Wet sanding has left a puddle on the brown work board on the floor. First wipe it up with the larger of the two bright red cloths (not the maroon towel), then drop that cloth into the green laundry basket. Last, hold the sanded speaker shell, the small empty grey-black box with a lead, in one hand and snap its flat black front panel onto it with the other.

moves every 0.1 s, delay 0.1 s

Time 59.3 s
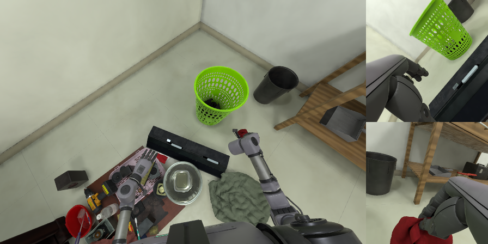C569 R605690305524588542595470509000t514540624i521551626m505549625r489547621l472549610e599642206 L448706262499591542448536423096t515512623i526395624m505394625r484394622l460398603e439639153 E491569

R484447525503499498500
R482446526504498498500
R480447527504498499500
R479451529504498501500
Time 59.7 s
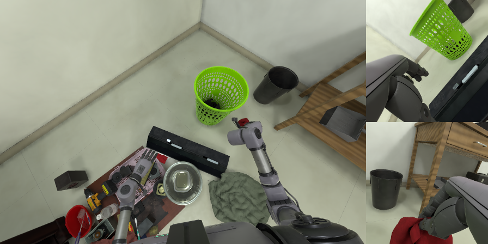C569 R597666316525585547594467510000t514540624i521551626m505549625r489547621l472549610e596644216 L448706262499591542448536423096t515512623i526395624m505394625r484394622l460398603e439639152 E491569

R478456533504497502500
R477462538503497502500
R476468544503497503500
R475477550502496504500
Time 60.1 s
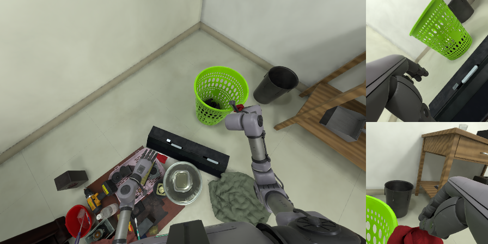C569 R587649333519583552595470513000t514540624i521551626m505549625r489547621l472549610e585646233 L448706262499591542448536422096t515512623i526395624m505394625r484394622l460398603e439639152 E491569

R475485554501495504500
R474494554500494504500
R472500554499493504500
R472505547499493504500
